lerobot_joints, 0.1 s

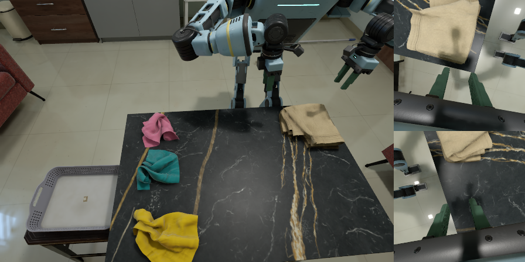R joints 101 41 -62 121 -98 101 -15, 452 -151 935, 10 14 -98, 99 -2 10, 38. L joints 112 44 -77 121 -95 91 -13, 451 145 931, 12 -13 -98, -99 -2 -12, 38. Torso joints 376. Base. Camera 1044 -461 1471, -58 4 -81, 5 100 1
{"right_j1.pos": 100.5, "right_j2.pos": 41.3, "right_j3.pos": -61.5, "right_j4.pos": 120.9, "right_j5.pos": -98.2, "right_j6.pos": 101.2, "right_j7.pos": -15.2, "right_grip.pos": 34, "left_j1.pos": 112.5, "left_j2.pos": 43.5, "left_j3.pos": -76.6, "left_j4.pos": 121.2, "left_j5.pos": -94.6, "left_j6.pos": 91.0, "left_j7.pos": -12.7, "left_grip.pos": 34, "t1.pos": 376.1, "forward.pos": 0.0, "left.pos": 0.0, "turn_left.pos": 0.0}

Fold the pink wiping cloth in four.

{"right_j1.pos": 100.5, "right_j2.pos": 41.3, "right_j3.pos": -61.6, "right_j4.pos": 120.8, "right_j5.pos": -98.2, "right_j6.pos": 101.2, "right_j7.pos": -15.3, "right_grip.pos": 34, "left_j1.pos": 112.4, "left_j2.pos": 43.5, "left_j3.pos": -76.6, "left_j4.pos": 121.0, "left_j5.pos": -94.6, "left_j6.pos": 91.0, "left_j7.pos": -12.8, "left_grip.pos": 35, "t1.pos": 376.1, "forward.pos": 7.1, "left.pos": -21.6, "turn_left.pos": 0.0}
